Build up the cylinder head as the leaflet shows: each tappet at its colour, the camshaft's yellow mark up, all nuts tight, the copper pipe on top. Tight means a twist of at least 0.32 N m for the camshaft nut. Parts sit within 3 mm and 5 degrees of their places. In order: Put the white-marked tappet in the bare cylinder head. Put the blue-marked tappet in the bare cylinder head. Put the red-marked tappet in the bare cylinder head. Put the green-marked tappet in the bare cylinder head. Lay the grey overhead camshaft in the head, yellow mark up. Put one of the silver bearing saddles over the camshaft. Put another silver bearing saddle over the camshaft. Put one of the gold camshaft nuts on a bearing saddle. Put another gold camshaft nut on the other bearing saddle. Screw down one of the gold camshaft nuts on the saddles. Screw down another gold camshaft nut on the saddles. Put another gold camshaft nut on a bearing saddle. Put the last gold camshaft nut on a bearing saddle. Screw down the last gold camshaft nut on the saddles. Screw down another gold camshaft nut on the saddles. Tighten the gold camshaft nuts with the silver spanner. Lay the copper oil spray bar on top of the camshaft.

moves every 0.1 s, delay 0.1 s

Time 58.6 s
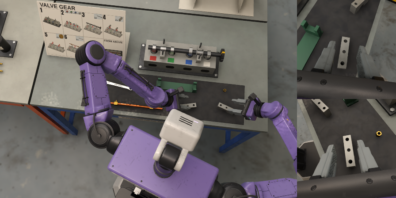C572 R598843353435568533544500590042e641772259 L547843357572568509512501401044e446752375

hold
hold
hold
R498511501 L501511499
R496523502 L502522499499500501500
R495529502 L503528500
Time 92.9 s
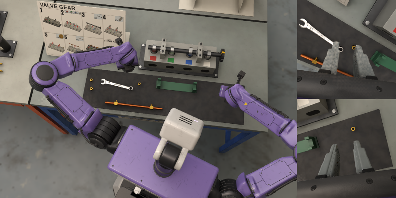C572 R591828365507591541597502477030e629743280 L474829394500599511598498522030e407745349

R509504482496501501500 L488500483495498500500e472570488
R513506478495502501500 L488507482494497500500e471609486
R516507472494502501500 L486515481493496500500e481612481
R518508467493502501500 L483521478493496500500e491581477
R522508462491502502500 L483523478494496501500
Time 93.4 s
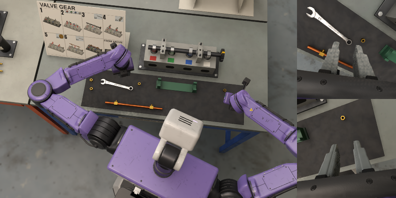C572 R597831354506594533597502475030e633743272 L469833386501600502597499525030e397781342

R528511451489503502500 L489526483496497501500
R534513441487504503500 L494527492e497505492
R537515434485504503500 L498521498e499496499
R538515432485504503500 L499511500
R537515433485504503500
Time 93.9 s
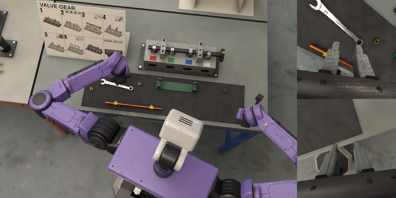C572 R611836328503599515595502469030e639748251 L467842383500600499596500528030e396785338

R534514437486504503500
R528513448487503502500
R520511461490502501500
R512507477493501500500
hold
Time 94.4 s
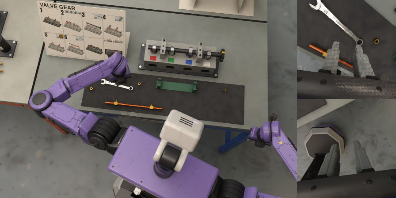C572 R620841310500600501594501466030e639759232 L467841383500600499596500528030e396785338

hold
hold
hold
B502500505
B507500516
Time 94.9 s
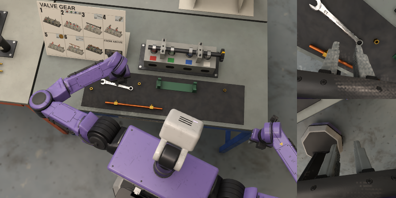C572 R621841310500600500594500466030e639759233 L466841383500600500596500528030e396785338

B515500534
L499501501 B522501550
R500501504 B528502564
L498502502 B531502573
B533502576
